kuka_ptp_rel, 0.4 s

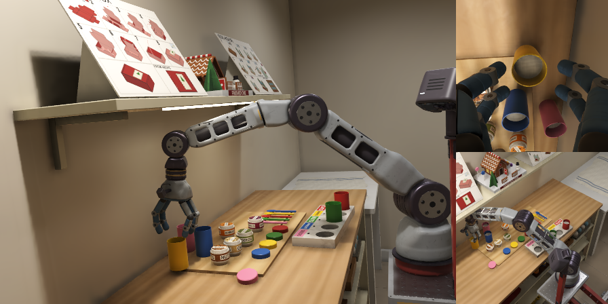R joints -22 43 61 0 69 22, 978 270 127, 11 4 -99, 99 0 11, 64, tips 18 -40 147, 18 40 147, -18 40 146, -18 -40 146. Torso joints 329. Base. Camera 376 1289 467, 37 -92 -11, -93 -37 -9

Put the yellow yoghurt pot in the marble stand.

PTP_REL {A1 -0.06, A2 0.57, A3 2.26, A4 0.48, A5 -2.89, A6 -0.07}
GRIP(54.2)
SET_thumb({thumb_x 0.1, thumb_y 4.4, thumb_z 0.0})
SET_index({index_x 0.0, index_y -5.2, index_z 0.0})
SET_middle({middle_x 0.0, middle_y -4.8, middle_z 0.0})
SET_ring({ring_x 0.0, ring_y 4.7, ring_z 0.0})
